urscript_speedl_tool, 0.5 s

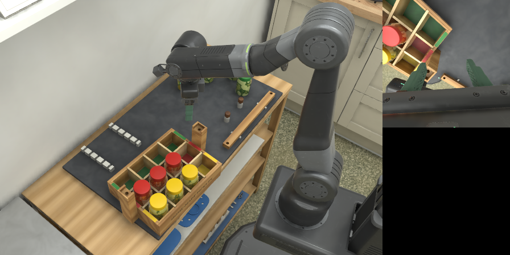R 14 858 803, 0 100 -1, -7 1 100, 72. Base. Camera 1056, 2 77 64, 100 -3 0

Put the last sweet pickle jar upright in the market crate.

speedl(in_tool([-0.006, 0.231, 0.036, 0.00, 0.00, 0.00]), a=5)
rq_move(87)
set_base([0.000, 0.000, 0.000])
